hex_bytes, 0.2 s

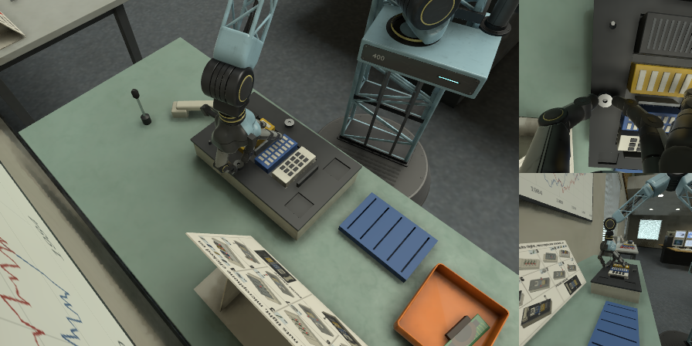R -78 795 560, 0 100 0, 67 0 74, 21, tips 0 -24 176, 30 126 156, 0 21 179, -30 126 156. Base. Camera 899, -2 84 55, 100 3 0

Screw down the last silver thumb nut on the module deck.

800800800800800800F5180080F7F3800800800800800800800800800800800800
